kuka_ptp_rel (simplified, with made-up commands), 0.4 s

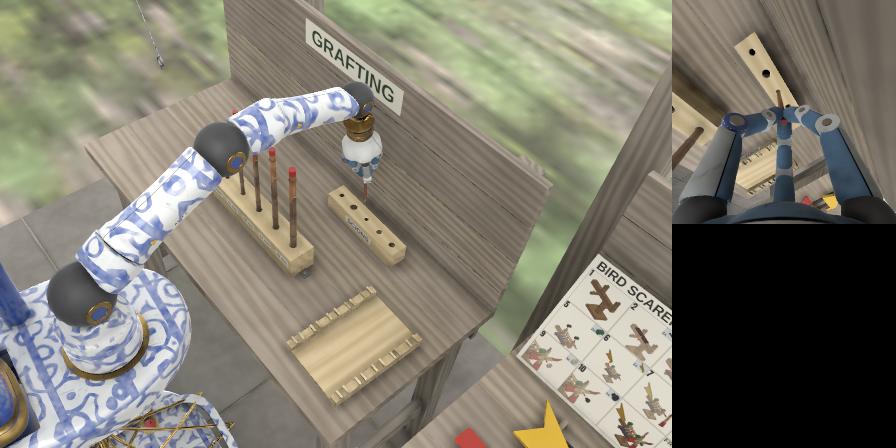R joints -8 59 -4 48 3 62 63, 733 76 970, 20 1 -98, 52 -85 10, 2, tips 0 -9 146, 7 4 146, -8 5 146. Torso joints 569. Base. Camera 37 -704 2067, 39 49 -78, 82 -58 4

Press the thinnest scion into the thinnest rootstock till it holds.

PTP_REL {A1 -7.81, A2 -5.21, A3 -1.35, A4 1.44, A5 -0.59, A6 4.98, A7 9.26}
GRIP(11.3)
